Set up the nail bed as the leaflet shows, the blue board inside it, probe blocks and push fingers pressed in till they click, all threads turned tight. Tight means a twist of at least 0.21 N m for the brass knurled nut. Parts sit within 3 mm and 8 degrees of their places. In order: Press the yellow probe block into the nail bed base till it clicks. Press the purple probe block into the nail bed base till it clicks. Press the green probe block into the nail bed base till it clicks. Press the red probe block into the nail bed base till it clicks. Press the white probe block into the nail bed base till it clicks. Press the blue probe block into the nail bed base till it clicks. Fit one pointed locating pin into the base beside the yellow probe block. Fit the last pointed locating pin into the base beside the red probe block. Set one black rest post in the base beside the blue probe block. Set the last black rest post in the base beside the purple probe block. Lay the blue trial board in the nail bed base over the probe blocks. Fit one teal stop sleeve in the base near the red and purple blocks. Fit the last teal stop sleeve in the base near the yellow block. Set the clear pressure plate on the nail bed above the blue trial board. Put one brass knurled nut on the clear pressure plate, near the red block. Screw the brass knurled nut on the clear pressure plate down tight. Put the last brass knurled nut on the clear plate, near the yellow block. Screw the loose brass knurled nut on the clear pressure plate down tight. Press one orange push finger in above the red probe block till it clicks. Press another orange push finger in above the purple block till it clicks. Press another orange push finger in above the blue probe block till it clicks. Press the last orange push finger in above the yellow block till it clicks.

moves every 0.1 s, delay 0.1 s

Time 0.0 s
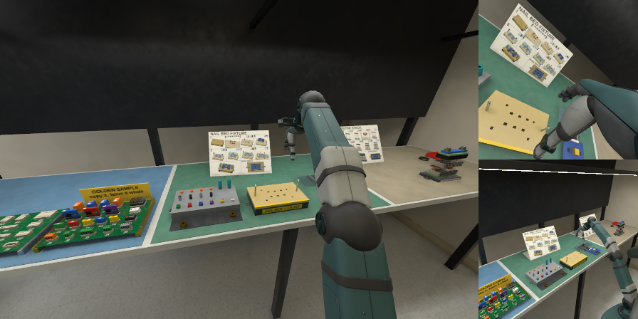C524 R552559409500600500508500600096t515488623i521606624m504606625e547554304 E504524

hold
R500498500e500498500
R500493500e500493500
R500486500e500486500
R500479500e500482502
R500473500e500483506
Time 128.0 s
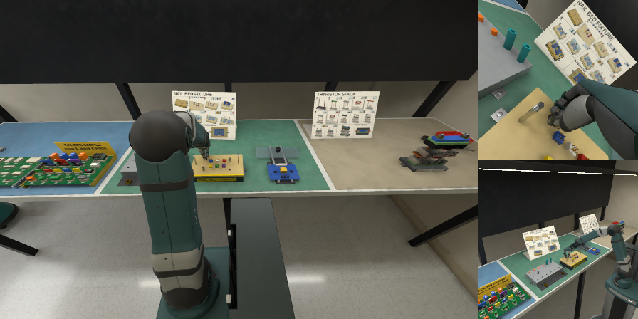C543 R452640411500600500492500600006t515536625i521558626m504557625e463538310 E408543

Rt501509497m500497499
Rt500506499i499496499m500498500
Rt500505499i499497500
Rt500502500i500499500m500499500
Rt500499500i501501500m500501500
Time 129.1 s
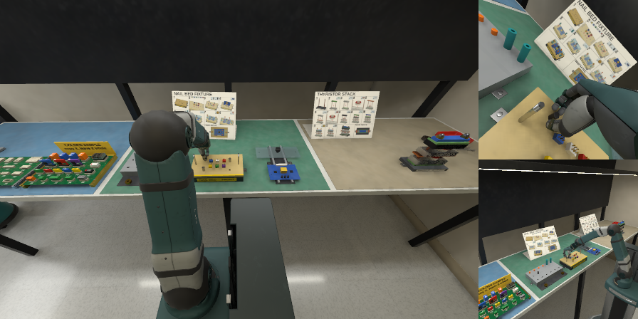C543 R452641411500600500492500600023t515528624i522566625m504566625e463538310 E408543

R500488500
R498476500
R489465500500498500500
R477461500500495500500
R460470501500492500500
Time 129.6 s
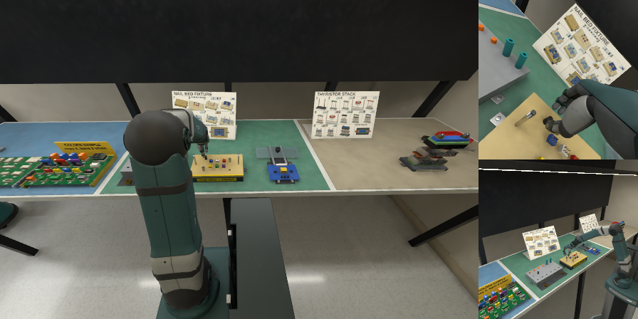C543 R450632411500600500491500600024t515527624i521566625m504566625e463537306 E408543

R448485501500490500500
R441496502499489500500
R440499502500489500500
R439500500500489500500
R438501500500489500500
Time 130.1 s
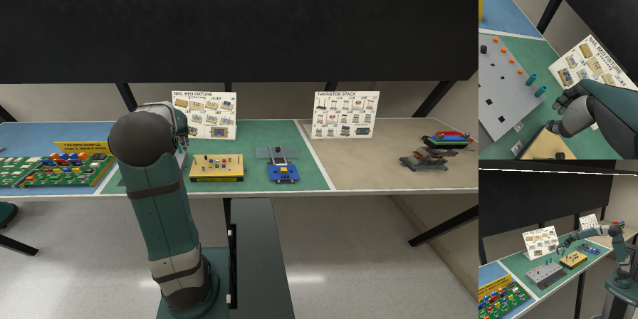C543 R426624412500600500474500597024t515527624i521566625m504566625e457537306 E408543

R438501500500490500500
R438502501500490501500
R439503500501490501500
R439504500501490501500
R439506500500491501500
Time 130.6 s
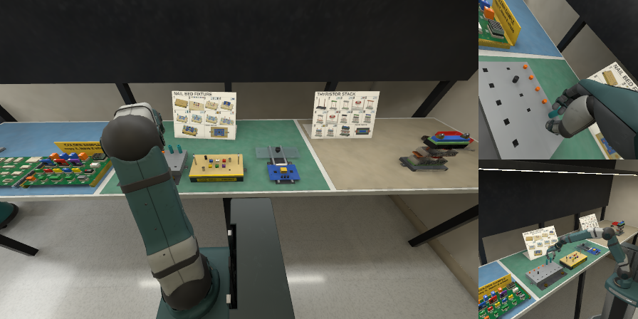C543 R395624413501600500457500590024t515527624i521566625m504566625e447543314 E408543

R440510500500492501500
R443517500500492501500
R450523500500493500500
R466530500
R483533499501498501500
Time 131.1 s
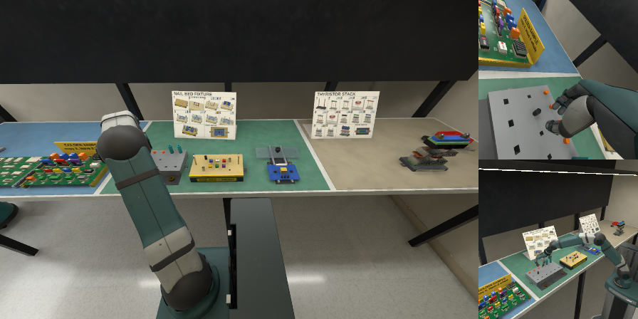C543 R367631414501600499444501583024t515527624i521566625m504566625e433554322 E408543

R495528499
R499520499
R499510500
R500504500
hold
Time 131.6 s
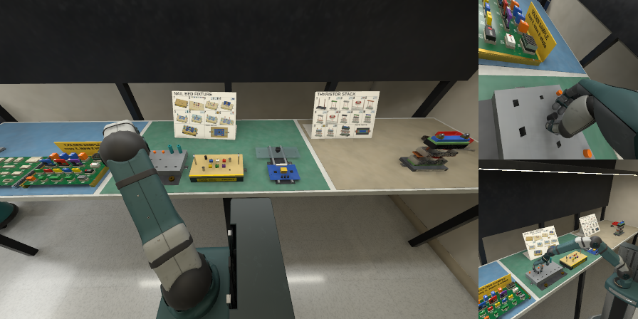C543 R362643414500600500442500582024t515527624i521566625m504566625e429559325 E408543

hold
hold
Rt500505500i500496500m500496500
hold
Rt500505500i500496500m500496500
Rt500504500i500496500m500496500
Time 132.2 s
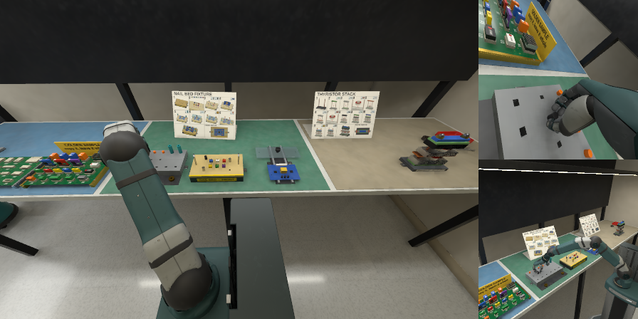C543 R362643414500600500442500582017t515531624i521563625m504563625e429559325 E408543

Rt500504500i500496500m500496500
Rt500504500i500496500m500496500
Rt500504500i500496500m500496500
Rt500499500i500501500m500496500
Rm500495500
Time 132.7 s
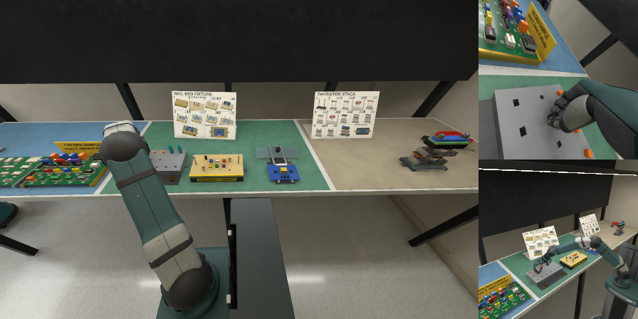C543 R362643414500600500442500582008t515535625i522559626m504557625e429559325 E408543

Rm500495500
Rt500505499i499497500m501500500
Rt500508498i499496499
R500494499t500506498
R500483499t500505499i500496499m500499499
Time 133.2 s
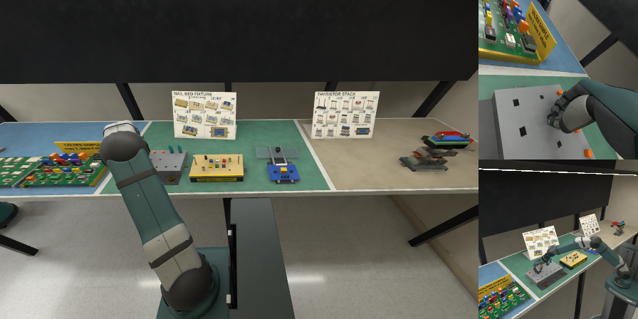C543 R362643414500600500442500582007t515536624i521559626m504556626e429559325 E408543

R505469499t500505499i500495499m500498499
R514457498500502500500
R526454496500503500500m500498499
R539460493500505500500t501506498
R548470491499506500500t501507498
